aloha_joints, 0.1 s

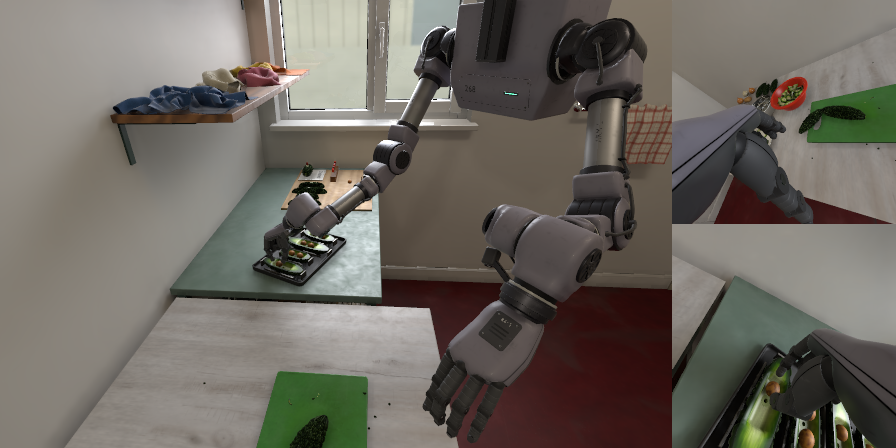R joints 29 -5 39 -45 -58 83, 592 -302 46, 0 0 -100, 49 -87 0, 12, tips 15 27 124, 22 65 125, 5 44 67, -12 41 60, -27 39 54. L joints 23 24 88 24 -74 -1, 592 425 239, 0 0 -100, -100 0 0, 96, tips 15 12 123, 26 -105 124, 5 -106 125, -16 -106 122, -40 -102 103. Torso joints 585. Base. Camera 900 613 674, -44 -76 -47, -86 51 -3
[0.400, 0.412, 1.538, 0.416, -1.295, -0.014, 1.00, 0.015, 0.012, 0.123, 0.026, -0.105, 0.124, 0.005, -0.106, 0.125, -0.016, -0.106, 0.122, -0.040, -0.102, 0.103, 0.509, -0.087, 0.687, -0.783, -1.012, 1.456, 0.13, 0.015, 0.027, 0.124, 0.022, 0.065, 0.125, 0.005, 0.044, 0.067, -0.012, 0.041, 0.060, -0.027, 0.039, 0.054, 0.585, 0.000, 0.000, 0.000]

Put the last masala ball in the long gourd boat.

[0.399, 0.412, 1.539, 0.416, -1.295, -0.014, 1.00, 0.015, 0.012, 0.123, 0.026, -0.105, 0.124, 0.005, -0.106, 0.125, -0.016, -0.106, 0.122, -0.040, -0.102, 0.103, 0.478, -0.089, 0.801, -0.752, -1.072, 1.388, 0.21, 0.015, 0.022, 0.124, 0.023, 0.070, 0.125, 0.005, 0.044, 0.073, -0.012, 0.040, 0.065, -0.027, 0.038, 0.058, 0.585, 0.000, 0.000, 0.000]
